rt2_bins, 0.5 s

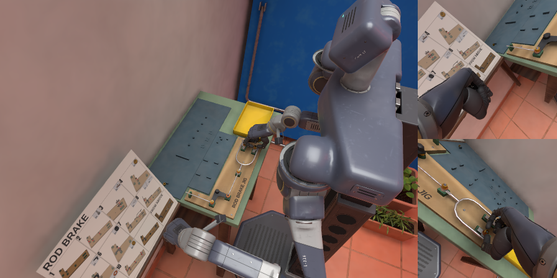R 263 -164 25, 0 0 -100, 99 12 0, 5, tips 16 33 106, 21 60 108, 7 44 72, -10 41 64, -21 41 57. L 361 338 66, 0 0 -100, -90 43 0, 0, tips 21 -44 80, 18 -47 124, 6 -44 74, -10 -40 66, -22 -39 60. Base. Camera 138 635 1005, 26 -59 -76, -92 -39 0

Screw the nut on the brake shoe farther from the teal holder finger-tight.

0 128 128 128 128 128 128 255 129 135 127 126 120 126 128 128 128 128 128 128 128 128 128 128 128 128 128 128 128 255 128 128 128 128 128 128 128 128 128 128 128 128 128 128 128 128 128 128
